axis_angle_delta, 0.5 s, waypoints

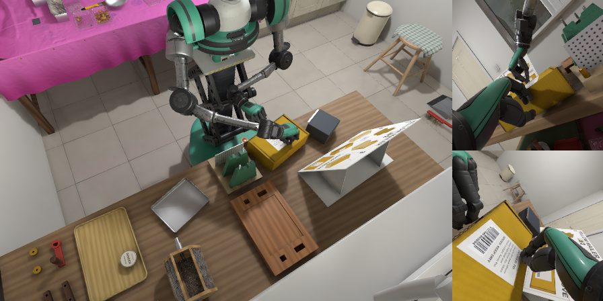R 524 27 894, 26 24 -93, -24 95 18, 0, tips 14 42 124, 23 47 124, 6 49 125, -10 42 59, -21 41 53. L 377 -18 845, 70 15 -70, -68 -15 -71, 18, tips 15 -30 124, 23 -63 125, 6 -63 125, -10 -40 66, -22 -39 59. Base. Camera 970 -570 1883, -46 29 -84, 49 87 3

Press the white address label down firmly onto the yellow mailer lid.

right position: -5.0 -1.1 -0.5; rotation: 0.01 -0.85 -0.52 0.2; thumb: 0.4 2.3 -1.1; index: -0.2 -0.8 -0.4; middle: -0.2 -1.0 -0.6; ring: 0.0 0.0 0.1; little: 0.0 0.0 0.1
left position: 0.0 0.0 0.0; gripper: 1.8; thumb: 0.0 0.0 0.0; index: 0.0 0.0 0.0; middle: 0.0 -0.1 0.0; ring: 0.0 0.0 0.0; little: 0.1 0.0 -0.1
base: 0.0 0.0 0.0
